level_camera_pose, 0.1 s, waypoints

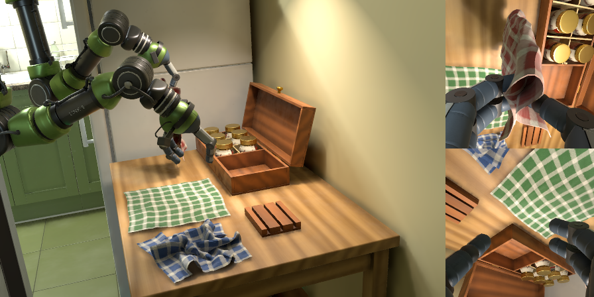R -93 350 970, 15 91 39, -93 0 36, 62, tips 0 -40 146, 12 39 147, -12 39 147. L -180 262 1268, 24 97 8, 93 -25 28, 0, tips 0 6 142, 12 -6 144, -12 -6 144. Base. Camera 522, -2 33 94, 100 7 0
R477587492515591539407500536062t500500500i500500500m500500500 L455566567524597508593475528000t500500500i500500500m500500500 B500500500

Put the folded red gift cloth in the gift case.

Rt500501500 L465563560529595509591470527000t500480487i500517491m500517491
